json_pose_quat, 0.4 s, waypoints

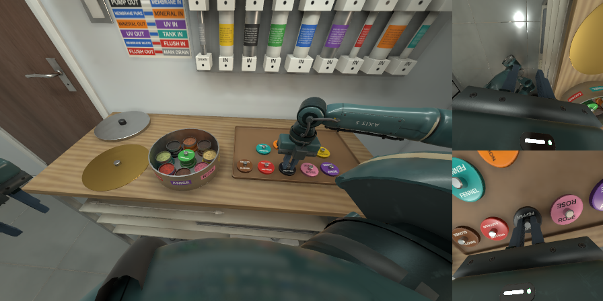R 314 -383 846, 0 -1 -100, -56 -83 1, 14. L 383 265 949, -1 0 -100, 71 -70 0, 36. Base. Head -26 44. Camera 103 -36 1252, 64 -31 -70, -44 -90 0
{"right": {"position": [0.314, -0.383, 0.846], "rotation": [0.003, 0.956, -0.294, -0.001], "gripper": 0.014}, "left": {"position": [0.383, 0.265, 0.949], "rotation": [0.001, 0.923, 0.385, -0.003], "gripper": 0.036}, "base": [0.000, 0.000, 0.000], "head": [-0.455, 0.772]}

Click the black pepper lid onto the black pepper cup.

{"right": {"position": [0.319, -0.378, 0.896], "gripper": 0.008}}
